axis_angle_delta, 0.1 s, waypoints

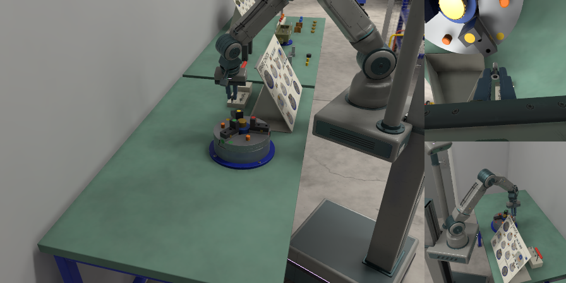R 447 338 1025, 15 -27 -95, 88 48 1, 12. Base. Camera -357 1366 1679, 56 -62 -55, -76 -65 -4

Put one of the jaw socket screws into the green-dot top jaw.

position: -2.5 4.8 1.0; rotation: -0.04 0.05 -1.00 0.9; gripper: 0.0
base: 0.0 0.0 0.0
